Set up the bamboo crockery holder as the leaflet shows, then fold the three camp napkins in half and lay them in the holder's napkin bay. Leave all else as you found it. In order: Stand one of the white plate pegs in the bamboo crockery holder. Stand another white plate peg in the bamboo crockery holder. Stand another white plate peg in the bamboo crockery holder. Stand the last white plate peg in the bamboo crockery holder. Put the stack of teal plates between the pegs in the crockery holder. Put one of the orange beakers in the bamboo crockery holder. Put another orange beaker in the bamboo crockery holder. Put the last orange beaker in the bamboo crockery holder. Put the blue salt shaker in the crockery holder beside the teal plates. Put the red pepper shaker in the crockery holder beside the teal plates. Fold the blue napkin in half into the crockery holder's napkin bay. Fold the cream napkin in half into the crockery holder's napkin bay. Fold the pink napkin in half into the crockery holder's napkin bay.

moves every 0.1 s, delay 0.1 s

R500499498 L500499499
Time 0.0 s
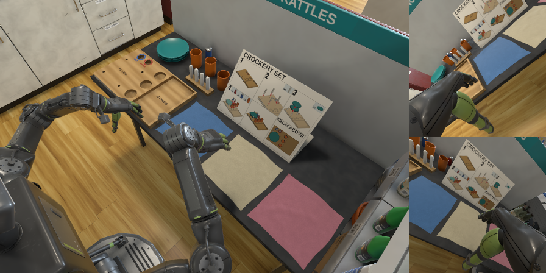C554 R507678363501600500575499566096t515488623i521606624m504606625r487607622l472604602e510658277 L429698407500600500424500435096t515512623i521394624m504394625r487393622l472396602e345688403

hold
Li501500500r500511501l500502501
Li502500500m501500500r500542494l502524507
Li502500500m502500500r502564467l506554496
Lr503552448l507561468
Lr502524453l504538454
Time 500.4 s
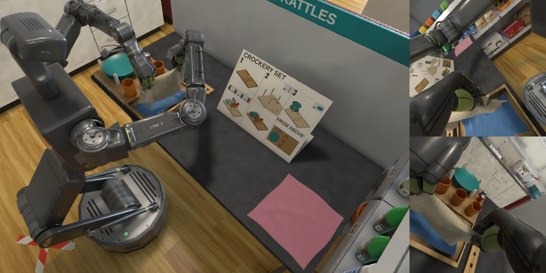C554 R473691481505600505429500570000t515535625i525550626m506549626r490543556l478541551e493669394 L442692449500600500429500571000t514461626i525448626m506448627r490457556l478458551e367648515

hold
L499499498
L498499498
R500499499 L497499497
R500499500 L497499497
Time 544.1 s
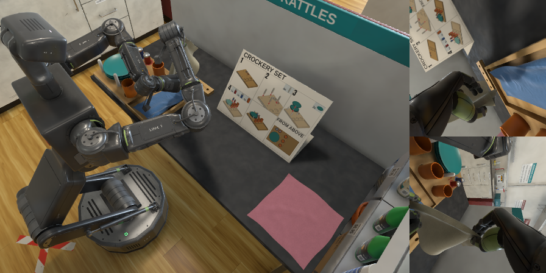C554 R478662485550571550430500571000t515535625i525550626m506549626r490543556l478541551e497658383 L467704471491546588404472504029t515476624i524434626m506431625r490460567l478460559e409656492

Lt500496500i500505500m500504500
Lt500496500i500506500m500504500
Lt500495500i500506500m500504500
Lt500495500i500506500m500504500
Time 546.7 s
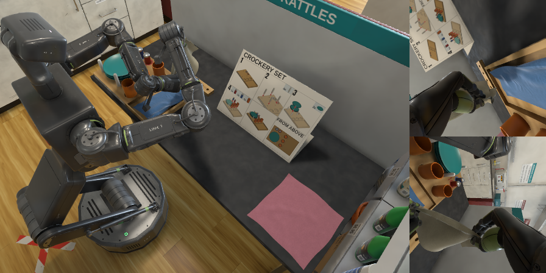C554 R478662485550571550430500571000t515535625i525550626m506549626r490543556l478541551e497658383 L467704471491546588404472504000t514462626i525451625m507449626r490459557l478458552e409656492

hold
Lr500499499
hold
Lr500498499
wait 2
R498499501 L497499500499500500500
R498500502499500501500 L495498499497501500500
R498501503498500502500 L493497498495502500500
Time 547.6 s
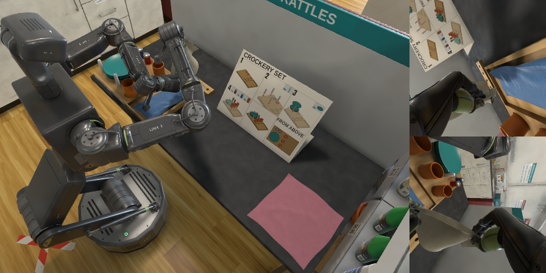C554 R478662486549572549430500571000t515535625i525550626m506549626r490543556l478541551e497658383 L466704471491547588404472505000t514462626i525451625m507449626r490457556l478458551e408656493

R497502503498499502500 L492496498494503501500
R497503504497499503500 L490496497492504502500
R497504505496500504500 L488496497490504502500
R497504505496500504500 L487496496489504502500
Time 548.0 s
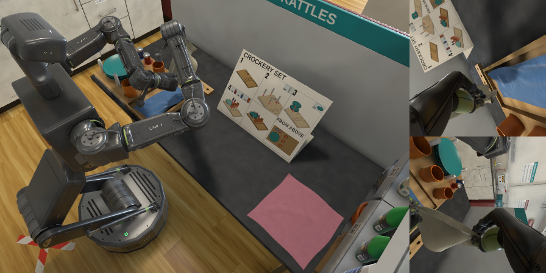C554 R478664487546576546429500570000t515535625i525550626m506549626r490543556l478541551e496658386 L462704469495557582405472514000t514462626i525451625m507449626r490457556l478458551e403656498

R497504505496500503500 L487496496490504502500
R497505505497500503500 L487496496490505502500
R496505504497500504500 L488496497490505502500
R497506504496500504500 L488496497490504502500
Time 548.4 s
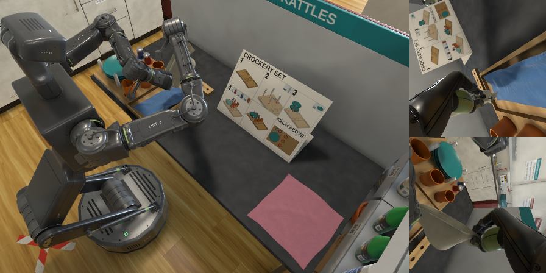C554 R476666489541581542429499570000t515535625i525550626m506549626r490543556l478541551e495658389 L457703467498569573407472525000t514462626i525451625m507449626r490457556l478458551e396657504

R497506504496500503500 L488496496489504502500
R496507503496500503500 L488496496489504502500
R495507503497500504500 L488496497490504503500
R496508503497500504500 L488496497490505503500
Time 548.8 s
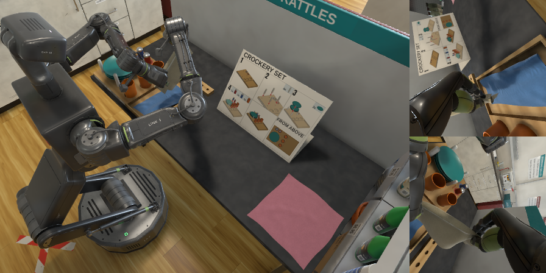C554 R475670491537585537429500570000t515535625i525550626m506549626r490543556l478541551e494659392 L453702466500579561410473535000t514462626i525451625m507449626r490457556l478458551e389659508

R496508502496500504500 L488496496490505502500
R495508502496500504500 L488496496490504502500
R495508502496500504500 L488496496489504502500
R495509501497500503500 L488496496489505502500
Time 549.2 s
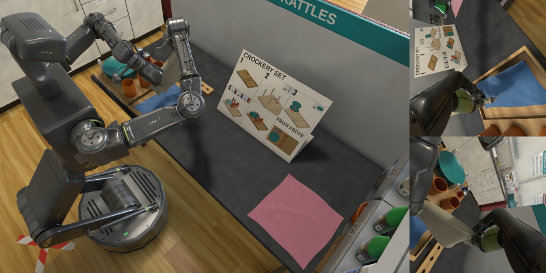C554 R473674492532589532429500570000t515535625i525550626m506549626r490543556l478541551e492660395 L448701464502588548414477545000t514462626i525451625m507449626r490457556l478458551e382661512

R494509501497500503500 L489497496490505502500
R494509501496500504500e498500503 L489497496490504502500
R494509500496500504500e498501503 L489496496490504502500
R494510500497500504500 L488496497490505503500
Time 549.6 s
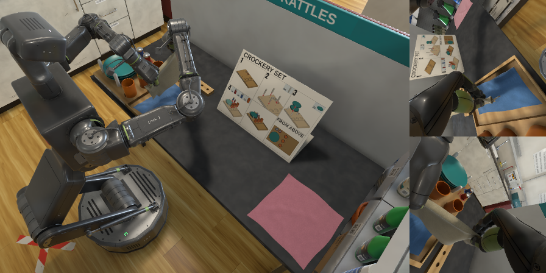C554 R471678493527592527429500570000t515535625i525550626m506549626r490543556l478541551e491661396 L443700462502594534417482554000t514462626i525451625m507449626r490457556l478458551e374664515

R494511500496500504500 L488497496489505503500e483504506
R493510499496500504500 L489496496489504502500e484504504
R492511498496500503500 L489497496490504502500
R493511498497500503500 L489497496490504502500
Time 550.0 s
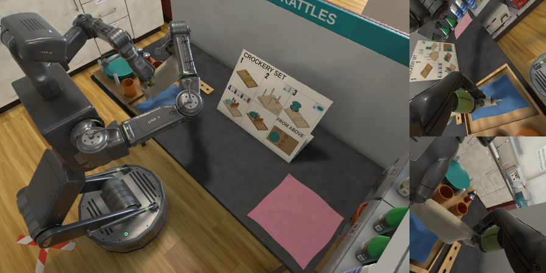C554 R468684492522595521429500570000t515535625i525550626m506549626r490543556l478541551e490664398 L438699460501598519422489562000t514462626i525451625m507449626r490457556l478458551e367667517

R493510498497500504500 L489496497490505502500
R492511498496500504500 L489498497490505503500
R492511499496500504500 L489498497490504503500
R491511500497500504500 L490499499490504502500
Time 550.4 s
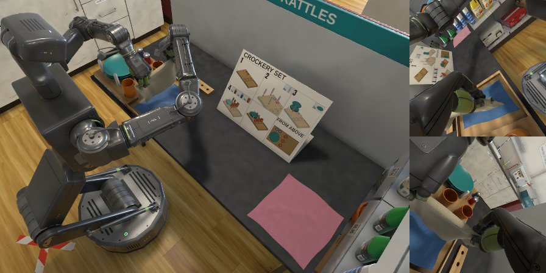C554 R464689492516597516429500570000t515535625i525550626m506549626r490543556l478541551e489666400 L434698458498600504427496568000t514462626i525451625m507449626r490457556l478458551e361670518

R491510500498500503500 L490500500492504501500
R491510502 L489503502495502501500
R490510504499500500500 L489505503
R491509505 L490505504
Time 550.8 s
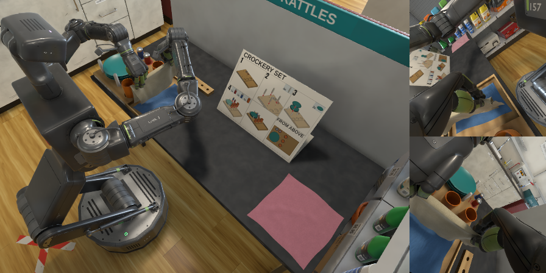C554 R460694493514598514429500570000t515535625i525550626m506549626r490543556l478541551e488669402 L429699459497600496429501571000t514462626i525451625m507449626r490457556l478458551e354673518

R492506505 L492504505
R495504504 L494504504
R497503502 L496503502
R498501500
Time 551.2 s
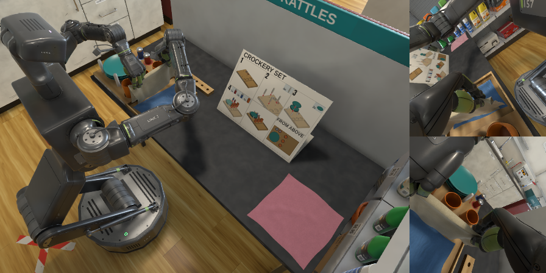C554 R458697495514598513429501570000t515535625i525550626m506549626r490543556l478541551e487670404 L427701461497600496429501570000t514462626i525451625m507449626r490457556l478458551e351674518

hold
hold
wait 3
R501498498 L501499498
hold
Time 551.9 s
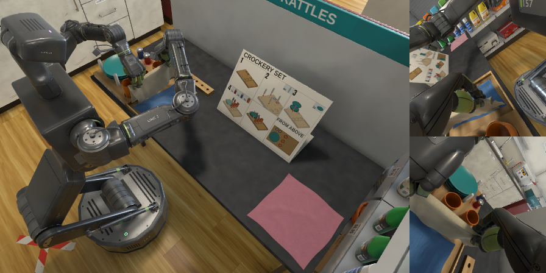C554 R458697496514598513429500570000t515535625i525550626m506549626r490543556l478541551e487670404 L426702461497600496429501570000t514462626i525451625m507449626r490457556l478458551e350674518

hold
hold
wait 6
R500500498 L501499498
R500500498501499500500 L502500497501499501500
